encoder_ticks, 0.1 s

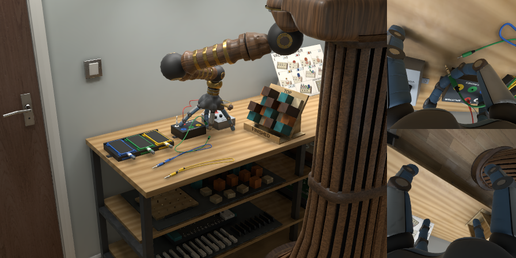R joints 100 83 -89 134 86 -96 -57, 411 -497 283, 0 0 -100, 0 100 0, 195, tips 0 -110 179, 109 0 179, 0 109 179, -109 0 179. L joints 55 74 -112 105 61 -80 44, 621 308 32, 4 15 -99, -97 22 -1, 5, tips 0 12 160, 132 0 168, 1 -13 163, -132 0 167. Torso joints 405. Base. Camera -1331 1165 938, 85 -34 -39, -38 -93 -1
3190,2989,1041,3569,3022,955,1400,195,0,-110,179,109,0,179,0,109,179,-109,0,179,2679,2888,774,3238,2743,1143,2551,5,0,12,160,132,0,168,1,-13,163,-132,0,167,405,0,0,2048

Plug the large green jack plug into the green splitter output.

3191,2989,1041,3570,3022,955,1399,195,0,-110,179,109,0,179,0,109,179,-109,0,179,2677,2888,776,3243,2744,1139,2555,0,0,-4,147,124,0,173,0,13,140,-124,0,172,404,0,0,2048
